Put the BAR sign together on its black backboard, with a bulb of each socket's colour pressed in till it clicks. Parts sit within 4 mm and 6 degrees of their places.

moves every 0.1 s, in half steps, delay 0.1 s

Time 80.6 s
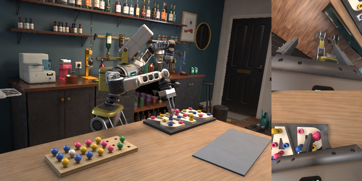C512 R561595555531593479444500417024e482557527 L568555693500600500469500405110e536513757

R581500571502474500500
R581500571502474498500e585496535
R583500573500474498500e582494541
R583500573500474498500e578496545
R581500573500474500500
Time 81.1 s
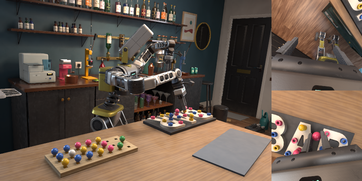C512 R584595575535593487466500406024e506556537 L568555693500600500469500405110e536513757

R581498571500474498500
R581498571500474498500
R581500571500472498500
R575502567500470498500
R566506560500472498500
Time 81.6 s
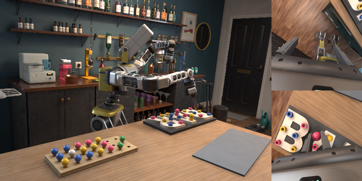C512 R605595594537593496491500400024e526556553 L568555693500600500469500405110e536512757

R554520546500480498500
R541534534
R525536519
R510530506
R502518498
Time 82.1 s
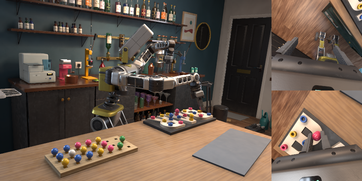C512 R617602604538593501503500400024e535558566 L568555693500600500469500405110e536512757

hold
R498502500
hold
hold
R500504500
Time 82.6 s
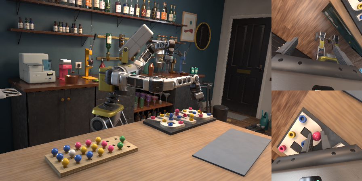C512 R617604604538593501502500400024e534560566 L568555693500600500469500405110e536512757

R498508502
R498514502
R500516500
R502516500
R500518500
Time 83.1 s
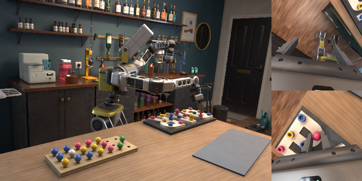C512 R616607605538593501502500400024e534561566 L568555693500600500469500405110e536512757

R500524500
R500532500
R498542498
R498552498
R498536498
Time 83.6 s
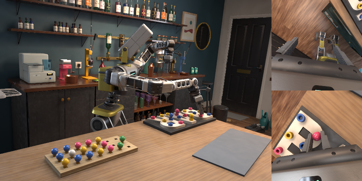C512 R617609605541591501502500400024e534563566 L568555693500600500469500405110e537512757

R498516498
R498510500500500508500
hold
hold
hold
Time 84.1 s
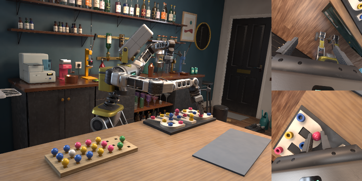C512 R616609605539592501502500400024e534562566 L568555693500600500469500405110e537513757

R502500500500500500500
hold
hold
hold
R500502500500500500513
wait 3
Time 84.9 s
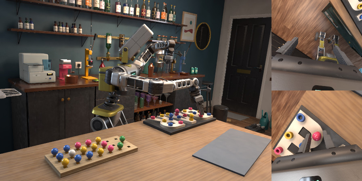C512 R617609605539592501503500400037e534562566 L568555693500600500469500405110e536512757

hold
R498490500500500502500
R498476500
R486462491500500502500
R467454473
R448462458500510502500
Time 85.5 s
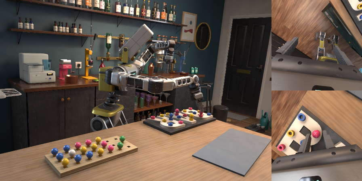C512 R614603603537593501503500400037e534560565 L569555693500600500469500405110e536512757

R438478450502524504500
R430490445502530504500
R420498437502530506500
R413502431502530506500
R411502431502530506500
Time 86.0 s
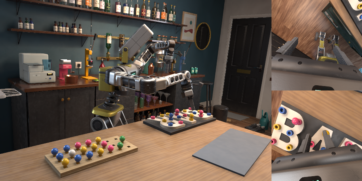C512 R595599588534594494480501402037e522558549 L568555693500600500469500405110e537512757

R411502431502528506500
R411502431500526506500
R409502431500528504500
R409502431502528504500
R411502431502528506500
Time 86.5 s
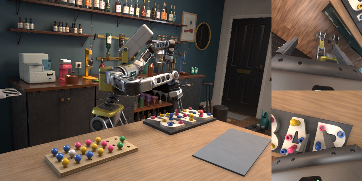C512 R571599569529595487455501411037e502559534 L568555693500600500469500405110e537512757

R411502431502528506500
R411500433502526506500
R411500433502526506500
R411502433502528506500
R411502433502528504500
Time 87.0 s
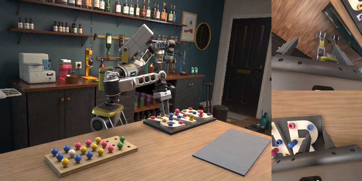C512 R547599551521596483434501425037e476558527 L568555693500600500469500405110e537512757

R411500433502526504500
R413500433502526502500
R413500433504528502500
R411500433504528502500
R411500433504528504500e413492531
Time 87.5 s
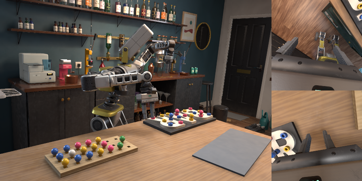C512 R523599533514597482417502444037e447555529 L568555693500600500469500405110e537512757

R411500433504526504500e423498535
R413500435504526502500e427500539
R413502435502528502500
R413500433502528502500
R413500433504526502500
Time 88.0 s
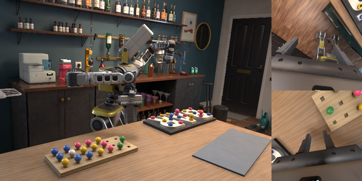C512 R499599515508598482405501468037e426554539 L568555693500600500469500405110e536513757

R411500435504526502500e465500529
R411500435502528504500
R418502439504530504500
R430502449504534502500
R440508456502526502500
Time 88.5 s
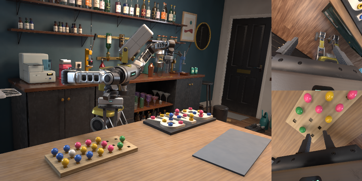C512 R476599498501599486400501494037e417552547 L568555693500600500469500405110e536513757

R444516458500512502500e494502506
R461522469e494510504
R481526485e498504502
R496520496e500498500
hold
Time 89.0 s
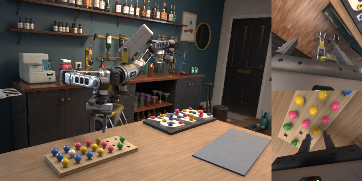C512 R465605490499599486400500503037e415553549 L568555693500600500469500405110e536512757

R500500500
hold
hold
R502508500
R500522500
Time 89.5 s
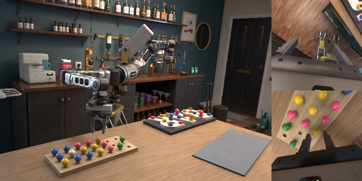C512 R465605490499599486400500503037e415553549 L568555693500600500469500405110e536513757

R500534500
R500542498
R500538498
R500526500
R500514500
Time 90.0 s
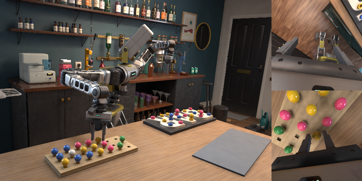C512 R465614490499599486400500503037e415553549 L568555693500600500469500405110e536513757

hold
hold
R500500500500500500479
hold
hold
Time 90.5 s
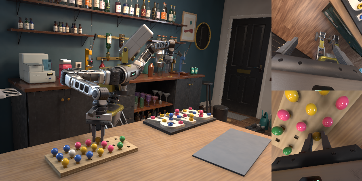C512 R465616490499599486400500503025e416553548 L568555693500600500469500405110e536513757

hold
R500496500
R500484500
R500468500e498502502
R502448502e498500502
R508432506e500498500
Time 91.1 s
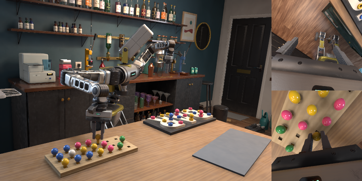C512 R465611490499599486400500503025e415553549 L568555693500600500469500405110e536513757

R523430521500494500500
R541440536502486500500
R558460548502476500500
R566480556500468500500
R575492565500464500500e517506483
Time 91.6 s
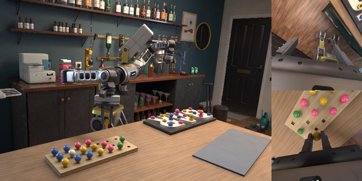C512 R476596498501599486401500489025e416552548 L568555693500600500469500405110e537512757

R579498571500464500500e523506479
R579500573500466500500e529506475
R577502575502466498500
R575500575502466498500
R575500577502466500500
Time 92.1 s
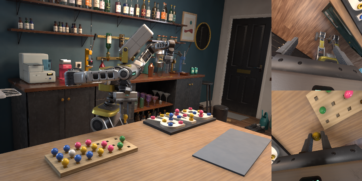C512 R498595520506599487411500454025e425553540 L568555693500600500469500405110e536512757

R573500579500466500500
R571500581500466500500
R569500581502466500500
R567500582502464500500
R565500584500464500500
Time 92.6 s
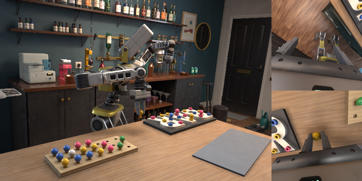C512 R516595540509599490428500431025e439554532 L568555693500600500469500405110e536512757

R565500586500466498500
R563500588502466498500
R561500590502466500500e606504490 Le500500500
R559500590500466500500
R557500590500466500500
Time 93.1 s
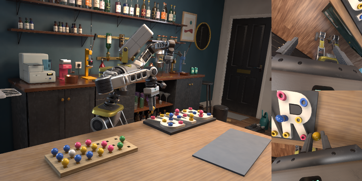C512 R533595564512599494454500411025e466556526 L568555693500600500469500405110e536512757

R553502590500466500500
R551502588502466500500
R545504578502464498500
R536512565500468498500
R528526551500482500500e553506524
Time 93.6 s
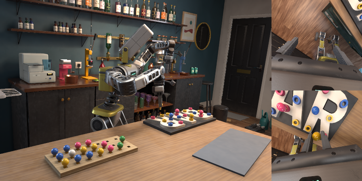C512 R547596587514599498486500401025e495558531 L568555693500600500469500405110e536512757

R521536539e537510517
R513534520
R504526506
R500512500
hold
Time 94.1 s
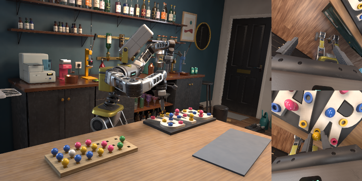C512 R551604593513599499490500400025e504561535 L568555693500600500469500405110e536513757

hold
R500506500
R500514500
R500516500
R500516500
R498518500
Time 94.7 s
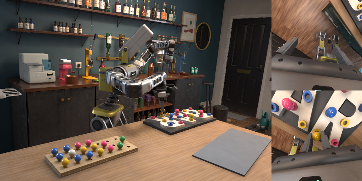C512 R551606594514599499490500400025e503562535 L568555693500600500469500405110e536513757

R498520500
R500526500
R500534500
R500544500
R500548500502498502500
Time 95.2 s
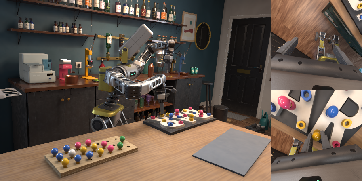C512 R551609593515599498490499400025e503564535 L568555693500600500469500405110e536512757

R500532500
R498512500
R498508500
hold
hold
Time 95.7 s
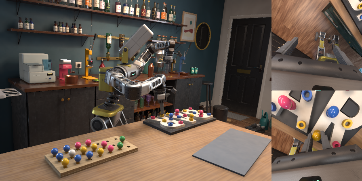C512 R551609594515599499491500400025e502564535 L568555693500600500469500405110e536513757

hold
R500504500
R500502500
hold
R500502500500500502512
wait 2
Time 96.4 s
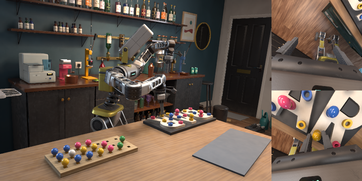C512 R551609594514599499491500400037e503564535 L568555693500600500469500405110e536513757

hold
R500496500
R500480500
R498464496
R491456480500504500500
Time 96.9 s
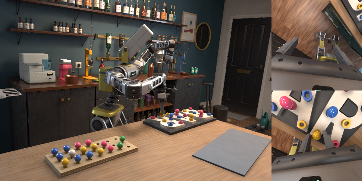C512 R551607594514599499491500400037e503563535 L568555693500600500469500405110e536513757

R480454459500508500500
R472468437500518496500
R465484421498530494500
R461494411498534496500
R456498406498534496500
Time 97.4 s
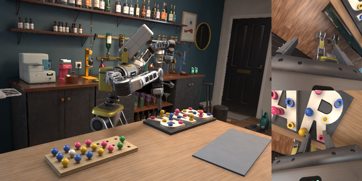C512 R544598578517599496474500403037e489559529 L568555693500600500469500405110e536513757

R452500402498534496500
R450500402498532494500
R448502404498532494500
R446500404496532496500
R446500404496534496500
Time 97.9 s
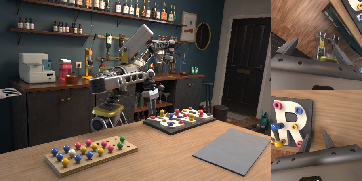C512 R530598552519598489446501416037e459557527 L568555693500600500469500405110e536513757

R444500406496534496500
R440500408496532496500e419494527
R438500408496532496500e429496533
R439500410496532496500
R435500412494534498500
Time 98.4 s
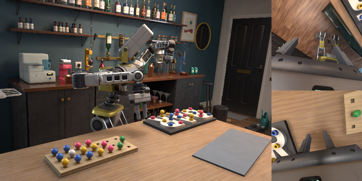C512 R514598526518596480423501437037e435554534 L568555693500600500469500405110e536513757

R435500412494534498500
R431500413494534498500
R429500415494532498500
R429500417494532498500e471498523
R427500419494532498500e477506519
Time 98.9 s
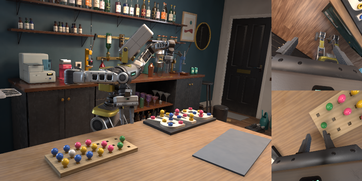C512 R496598503512595470407500464037e422551543 L568555693500600500469500405110e536512757

R427500421494534498500
R431502429494534500500
R442508440494532500500
R452516452496522500500
R463526461498510500500
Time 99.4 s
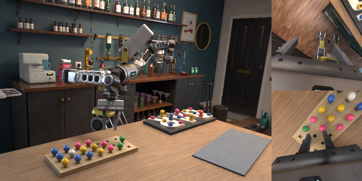C512 R478599483503593463400500493037e418551546 L568555693500600500469500405110e536512757

R479528477
R494526492
R500516500
hold
hold
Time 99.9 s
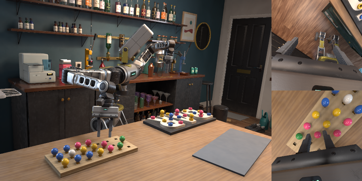C512 R474605479502593463400500495037e418551546 L568555693500600500469500405110e536512757

hold
R500512500
R500528500e502508498
R502538500e502508498
R502540500e504506496
R500534502
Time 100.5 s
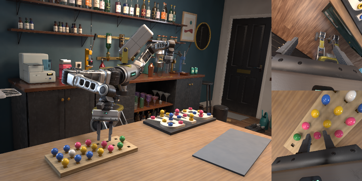C512 R474610479502593463400500495037e418552546 L568555693500600500469500405110e536513757

R500522502
R500510500
R500502500
hold
R500500500500502498479
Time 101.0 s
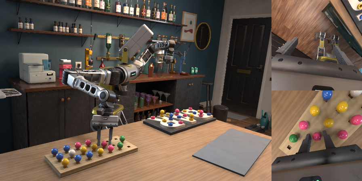C512 R474615479502593463400500495037e419552546 L568555693500600500469500405110e536513757

R500500500
R500500500500500500500
hold
R500498500
R500486500
R500468500
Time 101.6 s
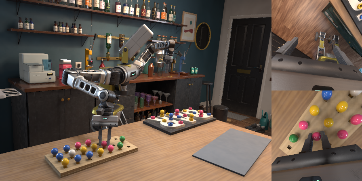C512 R474615480502593463400500496024e418552546 L568555693500600500469500405110e536513757

R502446502
R506432508
R525430527500496500500e500500500
R546440546500490500500e504506496
R558460558500480500500
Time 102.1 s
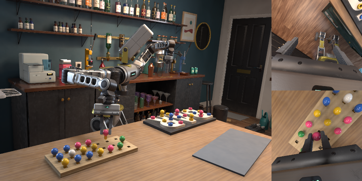C512 R476601482502593463400500495024e418551547 L568555693500600500469500405110e536512757

R564480562500470500500
R569492569500466500500
R575498577500468500500
R579502581500470500500
R579502579500472500500e533508473
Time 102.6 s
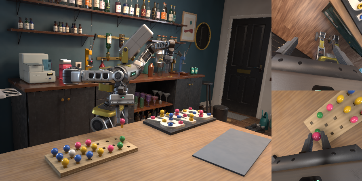C512 R494595500512593464405500470024e420551544 L568555693500600500469500405110e536512757

R577500579502472500500e541510468
R579500581502470500500e551512464
R579500581500470500500
R577500579500470500500
R577500579502470500500
